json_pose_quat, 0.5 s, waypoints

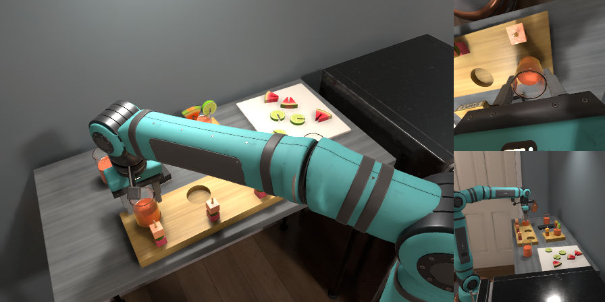R 472 391 964, 0 0 -100, -20 98 0, 58. Base. Camera -83 330 1625, 69 -18 -70, -29 -96 -5
{"arm": {"position": [0.472, 0.391, 0.964], "rotation": [0.002, -0.101, 0.995, 0.001], "gripper": 0.058}, "base": [0.000, 0.000, 0.000]}

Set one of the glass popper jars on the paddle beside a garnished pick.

{"arm": {"position": [0.473, 0.392, 0.964], "gripper": 0.081}}
